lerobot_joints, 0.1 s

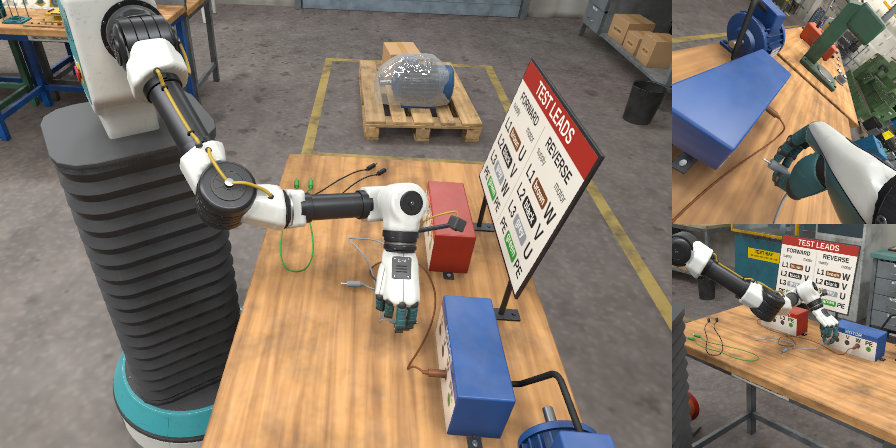R joints -1 57 76 24 -96 113, 273 -694 70, 1 1 -100, -56 -83 -1, 9, tips 15 33 124, 24 57 126, 6 58 125, -10 43 56, -22 42 51. Torso joints 441. Base. Camera -173 -1166 780, 42 67 -61, 86 -51 2
{"j1.pos": -0.6, "j2.pos": 57.1, "j3.pos": 76.1, "j4.pos": 24.2, "j5.pos": -96.1, "j6.pos": 112.9, "grip.pos": 9, "thumb_x.pos": 15.0, "thumb_y.pos": 33.4, "thumb_z.pos": 124.2, "index_x.pos": 24.0, "index_y.pos": 57.0, "index_z.pos": 125.6, "middle_x.pos": 6.2, "middle_y.pos": 57.5, "middle_z.pos": 125.0, "ring_x.pos": -10.0, "ring_y.pos": 43.2, "ring_z.pos": 55.8, "little_x.pos": -22.0, "little_y.pos": 42.3, "little_z.pos": 50.9, "t1.pos": 441.5, "forward.pos": 0.0, "left.pos": 0.0, "turn_left.pos": 0.0}

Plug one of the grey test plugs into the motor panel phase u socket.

{"j1.pos": 5.7, "j2.pos": 52.8, "j3.pos": 69.1, "j4.pos": 17.9, "j5.pos": -95.0, "j6.pos": 109.2, "grip.pos": 0, "thumb_x.pos": 16.2, "thumb_y.pos": 45.0, "thumb_z.pos": 120.7, "index_x.pos": 22.8, "index_y.pos": 50.9, "index_z.pos": 123.4, "middle_x.pos": 5.5, "middle_y.pos": 51.5, "middle_z.pos": 122.2, "ring_x.pos": -10.1, "ring_y.pos": 43.4, "ring_z.pos": 55.6, "little_x.pos": -21.6, "little_y.pos": 42.3, "little_z.pos": 50.8, "t1.pos": 441.5, "forward.pos": -0.1, "left.pos": -0.1, "turn_left.pos": 0.0}
